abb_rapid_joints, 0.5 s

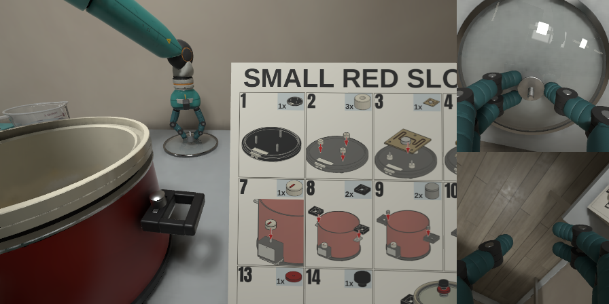R joints 91 89 -64 101 105 -99 -49, 437 -373 302, 0 0 -100, 11 99 0, 40, tips 0 -29 146, 12 28 147, -12 28 146. L joints 78 81 -99 68 -68 59 144, 466 548 37, 0 -1 -100, -83 56 -1, 22, tips 0 19 145, 12 -20 146, -12 -19 146. Torso joints 474. Base. Head 45 29. Camera 172 65 273, 61 62 -48, 71 -70 0
T_ROB_R: MoveAbsJ [90.9,88.9,-63.5,100.7,104.9,-98.7,-48.9], vmax, fine, tool0;
T_ROB_R: g_MoveTo 40.4;
T_ROB_R: Set_thumb [0.0,-29.4,145.7];
T_ROB_R: Set_index [11.5,28.0,146.6];
T_ROB_R: Set_middle [-11.5,28.2,146.2];
T_ROB_L: MoveAbsJ [78.2,81.0,-98.9,68.4,-68.3,58.8,143.9], vmax, fine, tool0;
T_ROB_L: g_MoveTo 21.5;
T_ROB_L: Set_thumb [0.0,19.4,144.9];
T_ROB_L: Set_index [11.5,-19.5,146.1];
T_ROB_L: Set_middle [-11.5,-19.0,145.8];
Set_torso [474.1];
Set_base [0.0,0.0,0.0];
Set_head [45.4,28.9];

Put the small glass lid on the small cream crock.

T_ROB_R: MoveAbsJ [90.9,89.0,-63.5,100.8,104.9,-98.7,-48.9], vmax, fine, tool0;
T_ROB_R: Set_thumb [0.0,-29.0,145.0];
T_ROB_R: Set_index [11.5,27.6,146.3];
T_ROB_R: Set_middle [-11.5,28.3,146.2];
T_ROB_L: MoveAbsJ [80.0,82.7,-98.7,70.3,-69.0,60.5,144.9], vmax, fine, tool0;
T_ROB_L: g_MoveTo 2.9;
T_ROB_L: Set_thumb [0.0,-1.3,136.3];
T_ROB_L: Set_index [11.5,-1.3,140.0];
T_ROB_L: Set_middle [-11.5,-3.7,141.1];
Set_base [-0.1,-0.2,0.0];
